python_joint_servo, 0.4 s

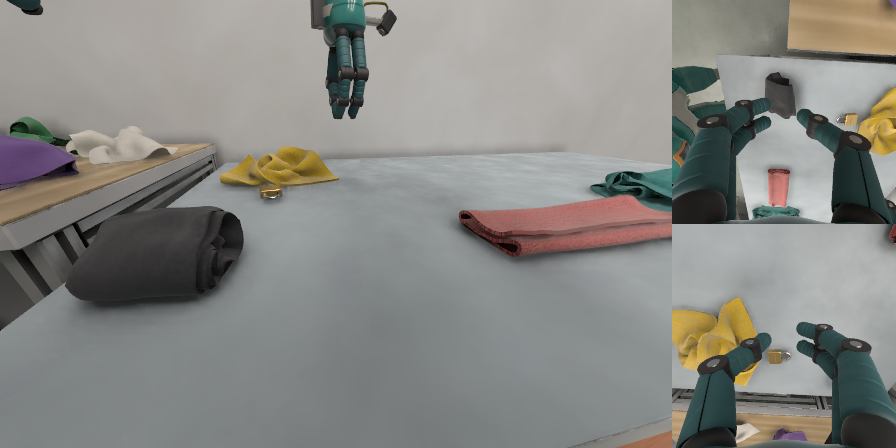R joints 112 55 -63 80 93 -102 -130, 584 -162 305, 0 1 -100, -100 -2 0, 28, tips 0 -23 146, 12 22 146, -12 22 147. L joints 122 63 -61 117 -68 102 78, 404 111 371, 1 0 -100, 99 -12 1, 28, tips 0 23 145, 12 -22 147, -12 -22 147. Torso joints 382. Base. Head -17 26. Camera 183 -27 293, 86 -27 -44, -30 -95 0
right.servo_j([1.954, 0.959, -1.094, 1.397, 1.631, -1.786, -2.274])
right.gripper.move(0.028)
right.move_thumb(0.000, -0.023, 0.146)
right.move_index(0.012, 0.022, 0.146)
right.move_middle(-0.012, 0.022, 0.147)
left.servo_j([2.132, 1.107, -1.064, 2.040, -1.179, 1.777, 1.369])
left.gripper.move(0.028)
left.move_thumb(0.000, 0.023, 0.145)
left.move_index(0.012, -0.022, 0.147)
left.move_middle(-0.012, -0.022, 0.147)
torso.move(0.382)
base.move(0.000, 0.000, 0.000)
head.move(-0.302, 0.451)

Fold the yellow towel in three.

right.servo_j([1.941, 0.881, -1.118, 1.219, 1.575, -1.748, -2.405])
right.gripper.move(0.027)
left.servo_j([2.133, 1.106, -1.065, 2.040, -1.179, 1.777, 1.369])
